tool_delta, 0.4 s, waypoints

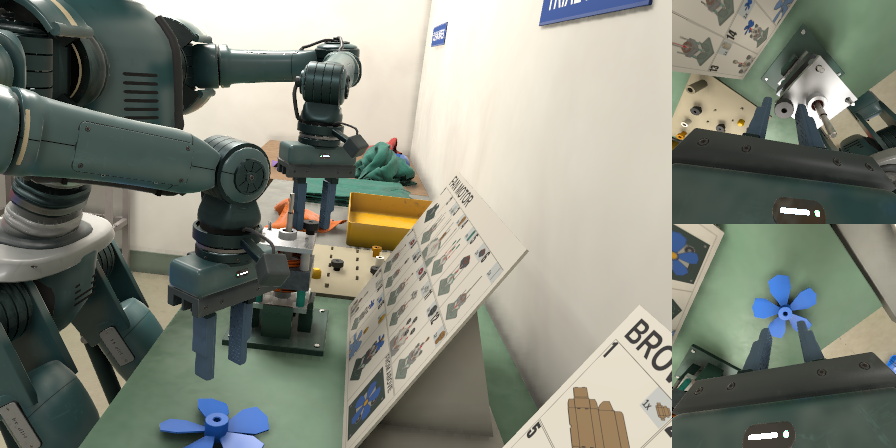R -90 324 579, 1 100 1, -60 1 -80, 36. L -12 247 892, 0 100 0, -90 0 -44, 34. Base. Camera 421, 3 27 96, 99 -11 0

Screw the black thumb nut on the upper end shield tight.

R500500500 L500500500500500390500 B500500500
